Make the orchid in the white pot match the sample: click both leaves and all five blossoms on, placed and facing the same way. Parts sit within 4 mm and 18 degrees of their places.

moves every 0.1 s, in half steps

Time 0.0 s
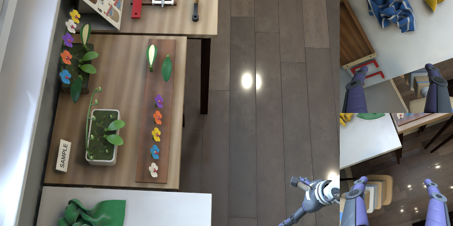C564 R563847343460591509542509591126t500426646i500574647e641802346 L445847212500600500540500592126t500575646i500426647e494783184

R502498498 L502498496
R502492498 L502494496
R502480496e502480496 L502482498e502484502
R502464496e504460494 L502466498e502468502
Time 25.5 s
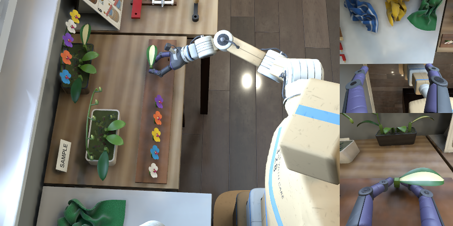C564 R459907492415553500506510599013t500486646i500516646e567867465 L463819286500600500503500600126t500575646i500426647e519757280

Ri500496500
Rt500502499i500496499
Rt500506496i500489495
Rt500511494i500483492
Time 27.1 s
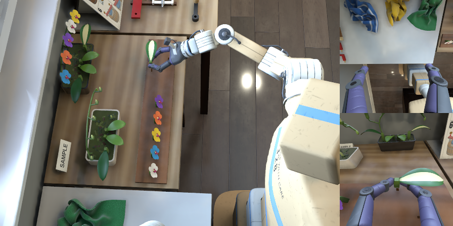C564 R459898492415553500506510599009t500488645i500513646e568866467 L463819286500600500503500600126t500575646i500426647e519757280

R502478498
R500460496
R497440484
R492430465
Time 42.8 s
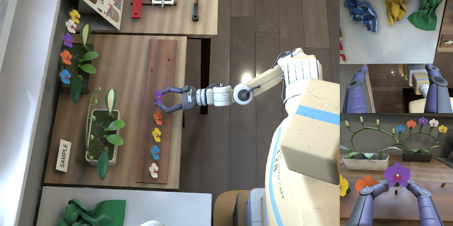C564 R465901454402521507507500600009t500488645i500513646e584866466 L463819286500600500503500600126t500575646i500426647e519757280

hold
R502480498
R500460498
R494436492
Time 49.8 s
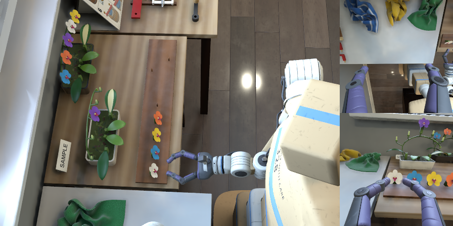C564 R477897388402521506506500600027t500478646i500522646e582881424 L463819286500600500503500600126t500575646i500426647e519757280

R510504493
R504500498
hold
hold
R492512502
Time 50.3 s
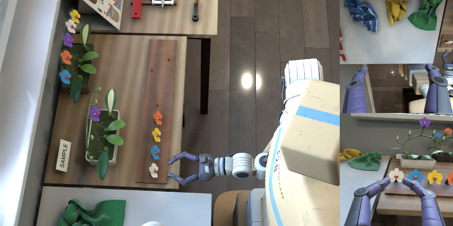C564 R478898388402521506506500600027t500478646i500522646e583881423 L463819286500600500503500600126t500575646i500426647e519757280

R482528503
R470542502
R462548504e458502492
R454542503e452502491
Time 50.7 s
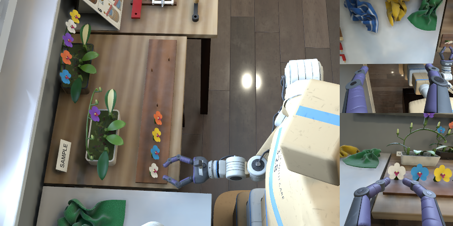C564 R472906388402520506506500600027t500478646i500522646e578882422 L463819286499600500503500600126t500575646i500426647e519757280

R454524503e456500491
R456510503
R464502504
R482500501
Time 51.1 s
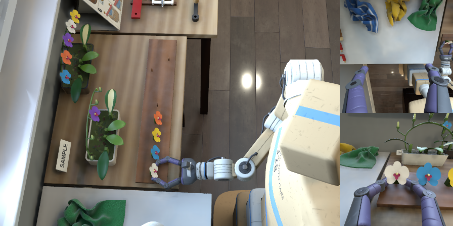C564 R462910389402520506506500600027t500478646i500522646e570881420 L463819286500600500503500600126t500575646i500426647e519757280

R494496502
hold
hold
R502498500t500504500i500495500
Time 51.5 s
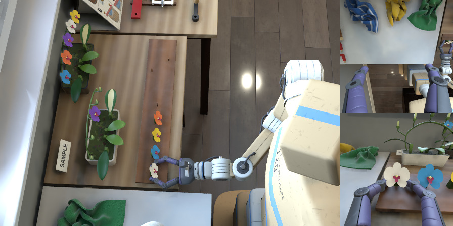C564 R461910389402521506506500600027t500478646i500522646e569881420 L463819286500600500503500600126t500575646i500426647e519757280

hold
hold
Rt500504500i500495500
Rt500504500i500495500
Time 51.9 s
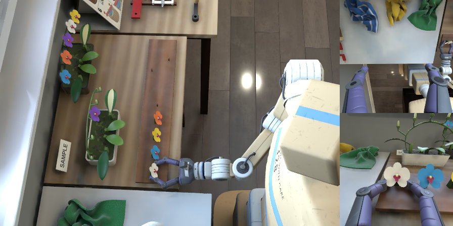C564 R461910389402521506506500600018t500482646i500517646e569881420 L463819286500600500503500600126t500575646i500426647e519757280

hold
Rt500504500i500495500
Rt500504500i500500499
Rt500502499i500495498
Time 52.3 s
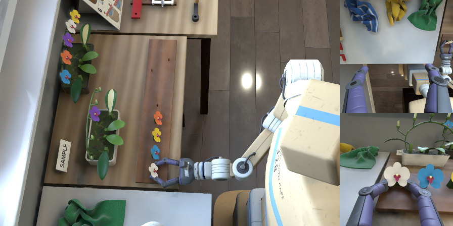C564 R461910389402521506506500600011t500486646i500514647e569881420 L463819286500600500503500600126t500575646i500426647e519757280

Rt500506497i500488495
Rt500509495i500481492
Rt500510495
R502496500t500510496
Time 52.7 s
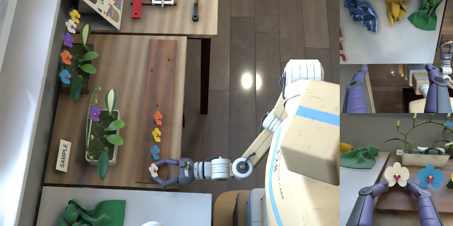C564 R461910389402521506506500600008t500487645i500512646e569881420 L463819286500600500503500600126t500575646i500426647e519757280

R502488500
R502478500
R502472500
R502470500
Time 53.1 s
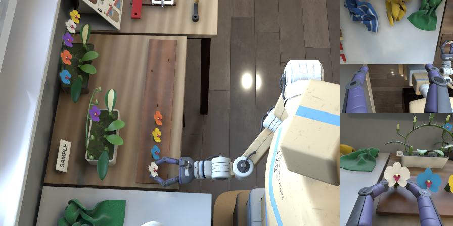C564 R461907389402521506506500600009t500487645i500512646e570881421 L463819286500600500503500600126t500575646i500426647e519757280

R502470502
R502470502
R502478502
R502490500
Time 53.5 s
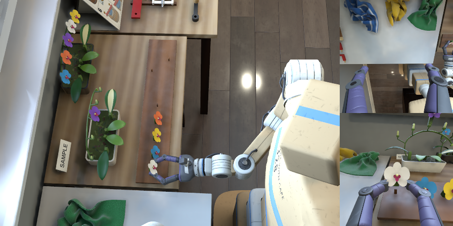C564 R461901389402521506506500600009t500487645i500512646e570881421 L463819286500600500503500600126t500575646i500426647e519757280

hold
hold
R502480500
R500462502
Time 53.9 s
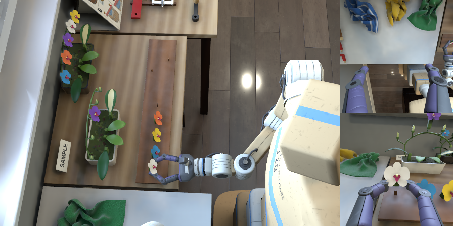C564 R461899389402521506506500600009t500487645i500512646e570881421 L463819286500600500503500600126t500575646i500426647e519757280

R497442510e489500511
R491428519e483498517
R482424539500502500500e477498525
R471428556
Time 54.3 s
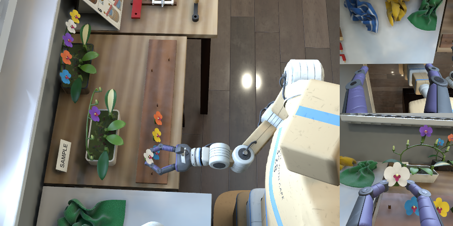C564 R458885394402521506506500600009t500487645i500512646e568881425 L463819286500600500503500600126t500575646i500426647e519757280

R464434572500502502500
R459440580500502502500
R459446582500504502500
R459446582
